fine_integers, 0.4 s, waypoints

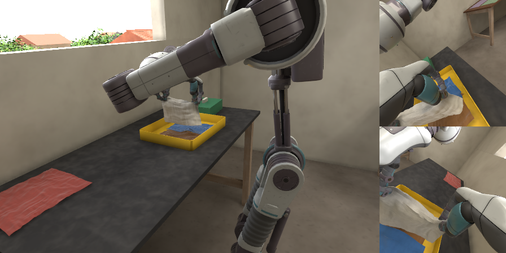R 555 -408 213, 0 1 -100, 24 97 1, 0, tips 18 44 152, 26 61 154, 6 69 152. L 365 -362 212, 0 0 -100, 24 97 0, 0, tips 26 -57 151, 30 -77 153, 5 -61 155. Base. Camera -4 922 565, 28 -90 -35, -96 -29 -3
55536,-40764,21335,-3854,-31127,-89,0,1755,4438,15217,2590,6104,15399,573,6851,15183,36474,-36187,21216,-3822,-31181,-48,0,2639,-5670,15118,3017,-7713,15268,541,-6082,15464,0,0,0

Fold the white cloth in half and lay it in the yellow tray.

55452,-41044,21128,-3849,-31132,-85,22,2360,6611,14501,2849,4433,14790,584,6686,15101,36389,-36463,21016,-3820,-31176,-50,24,2368,-7233,14420,2956,-7057,15133,652,-5251,15034,2,9,2
